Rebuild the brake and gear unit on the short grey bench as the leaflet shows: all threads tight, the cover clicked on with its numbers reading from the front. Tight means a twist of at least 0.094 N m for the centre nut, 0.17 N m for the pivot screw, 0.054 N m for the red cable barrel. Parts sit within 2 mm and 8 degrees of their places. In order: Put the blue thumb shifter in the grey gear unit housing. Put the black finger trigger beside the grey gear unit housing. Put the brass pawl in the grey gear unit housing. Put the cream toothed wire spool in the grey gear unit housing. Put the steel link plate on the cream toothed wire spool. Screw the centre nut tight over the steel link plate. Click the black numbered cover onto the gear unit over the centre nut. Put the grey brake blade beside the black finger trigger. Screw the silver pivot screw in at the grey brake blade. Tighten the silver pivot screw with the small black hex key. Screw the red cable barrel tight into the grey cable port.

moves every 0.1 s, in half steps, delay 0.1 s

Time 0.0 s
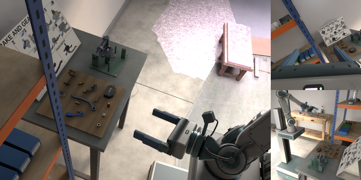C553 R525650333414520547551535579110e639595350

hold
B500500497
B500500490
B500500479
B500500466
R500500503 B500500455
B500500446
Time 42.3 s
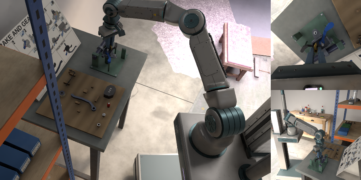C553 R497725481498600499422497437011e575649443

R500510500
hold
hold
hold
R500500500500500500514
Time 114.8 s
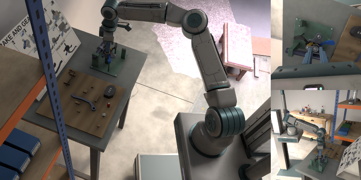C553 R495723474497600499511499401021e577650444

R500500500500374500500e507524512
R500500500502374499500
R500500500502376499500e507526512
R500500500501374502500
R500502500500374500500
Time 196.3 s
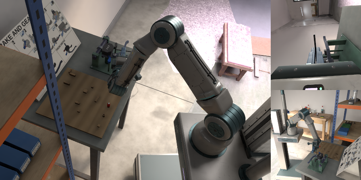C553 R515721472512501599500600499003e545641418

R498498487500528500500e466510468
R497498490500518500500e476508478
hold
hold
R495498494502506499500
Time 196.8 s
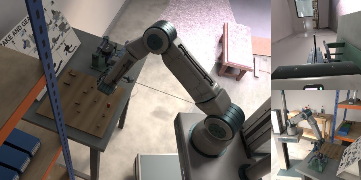C553 R516721471531502595500600498003e540643413

R496498491502514499500e484508485
R496498491
hold
R495498494500500500500
hold
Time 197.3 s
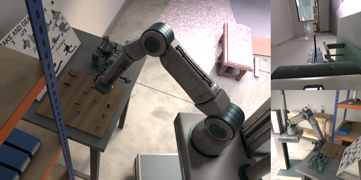C553 R516721470537501593500600499003e538644412

hold
R494498499500486500500
R495496504500476500500
R496496505500472500500
R498496507501478502500
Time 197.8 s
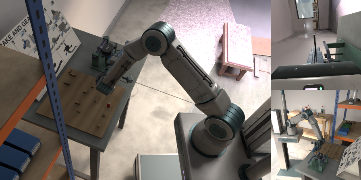C553 R515721470531502595500600498003e539642411

R498492504501486502500
R498488504
R498482501
R501480502
R503474500
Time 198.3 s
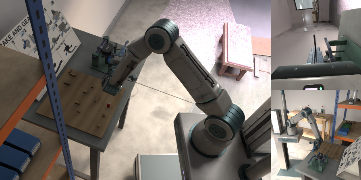C553 R515719471520501598500600499003e541639411

R501474502
R500480500
hold
hold
hold
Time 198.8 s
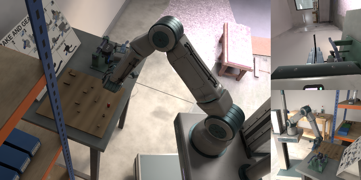C553 R515714471520501598500600499003e543635409

R488488494490512503500
R472472486476524508500
R450456477459540518500e522470493
R437452469446552525500e516484501
R426464465441560534500e498512511
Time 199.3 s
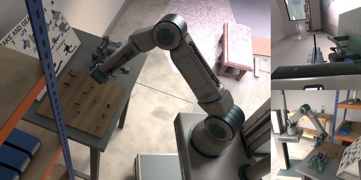C553 R508708468538522590490597480003e545631408

R421482461442560539500e480538520
R421498461446560545500e472556523
R421504461451560551500e471564524
R423522460457560557500
R424540462464560562500
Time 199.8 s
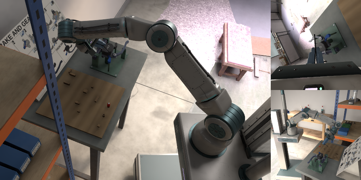C553 R488704458553575540439567457003e541640412

R424570462471560564500
R422590463477562567500
R423602460483562565500
R423602460490564560500e534508542
R424600459491562552500
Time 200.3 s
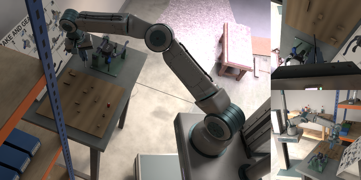C553 R468722449514599502401514491003e542649420

R427596462489558546500
R442588469491548534500
R460578477492536523500
R480562487494520512500
R494546495
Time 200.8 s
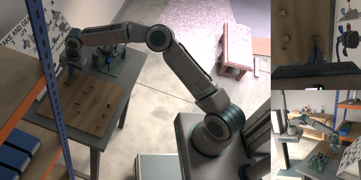C553 R453743441483598495406486532003e543654425

R502530499
R502520499
R502512499
R502510499
hold
hold
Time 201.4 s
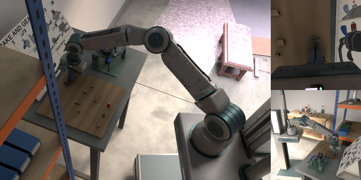C553 R453748441482598494407485534003e543657426

R502510499499500498514
R502510499499500498510
hold
hold
R500504500
R500498500
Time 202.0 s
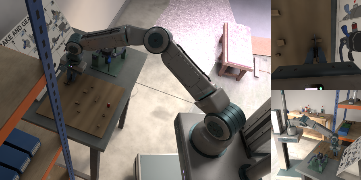C553 R453748441483598494407486534014e542658426

R500490500
R500480500
R502468499506500498500
R500458500513500498500e501468484
R505458494515478496500e504470489
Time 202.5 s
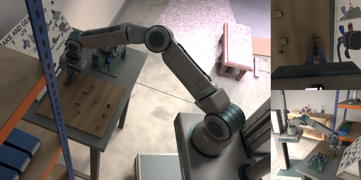C553 R453743441484599496407486534013e543655425

R516472485508442497500e516484508
R527486480501416494500e523498520
R530494477498406494500e524506525
R530494473498404494500e521508522
R530496473499402496500e517508520
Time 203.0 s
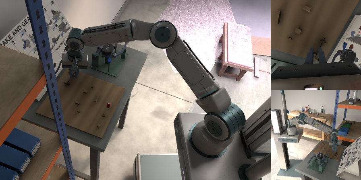C553 R458738437488599494404487476013e547652427

R529496476499404496500e515510516
R529496476499404496500e512508513
R529494476500404497500e510506513
R528494474500402497500e510504510
R528494477500406487500e490512497
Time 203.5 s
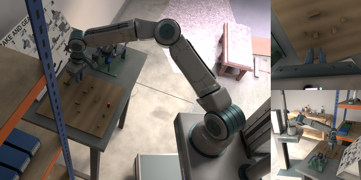C553 R466736430498599489453489412013e550653431

R526494478497412470500e456526475
R523494478500414463500e445526463
R523494478503412470500e459510468
R529494478506408481500e484488479
R529492478506406488500e503476490
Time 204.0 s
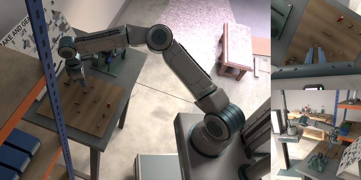C553 R472735425524597499528492404013e543657426

R529494476507406492500e515466496
R528494477505406496500e525462504
R531492474506404495500e531458504
R534494472509404496500e534456505
R544496462519412496500e534446495
